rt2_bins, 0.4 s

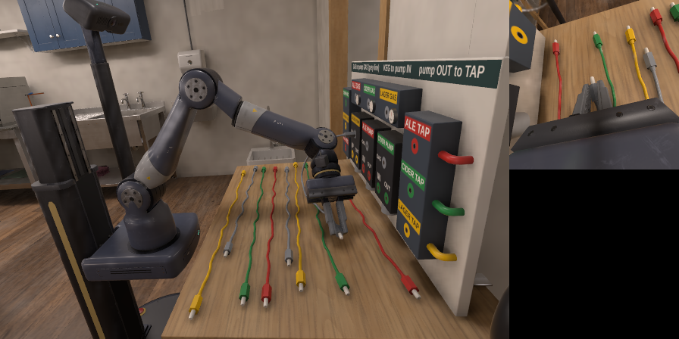R 604 -188 40, 6 -70 -71, -100 -9 0, 15. Base. Camera 491 -758 404, -10 94 -34, 99 7 -10

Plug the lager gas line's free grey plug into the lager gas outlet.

0 127 133 196 128 128 181 255 128 128 128
